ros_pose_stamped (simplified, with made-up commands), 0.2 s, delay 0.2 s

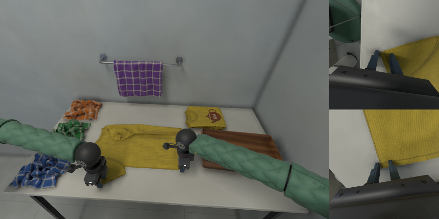R 593 -358 14, 1 0 -100, 100 0 1, 25. L 496 9 14, 1 0 -100, 100 0 1, 30. Base. Camera 147 -282 745, 77 3 -64, 5 -100 2
right_pose: {position: {x: 0.5930, y: -0.3578, z: 0.0143}, orientation: {x: 0.709, y: 0.705, z: 0.000, w: 0.004}}
right_gripper: {position: 0.0250}
left_pose: {position: {x: 0.4965, y: 0.0087, z: 0.0139}, orientation: {x: 0.707, y: 0.707, z: 0.002, w: 0.002}}
left_gripper: {position: 0.0300}
base: {forward: 0.0000, left: 0.0000, turn_left: 0.000}

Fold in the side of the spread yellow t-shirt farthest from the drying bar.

right_pose: {position: {x: 0.5955, y: -0.3579, z: 0.0116}, orientation: {x: 0.709, y: 0.705, z: -0.001, w: 0.003}}
right_gripper: {position: 0.0140}
left_pose: {position: {x: 0.4998, y: 0.0090, z: 0.0117}, orientation: {x: 0.707, y: 0.707, z: 0.000, w: -0.004}}
left_gripper: {position: 0.0210}
base: {forward: 0.0000, left: 0.0001, turn_left: 0.000}
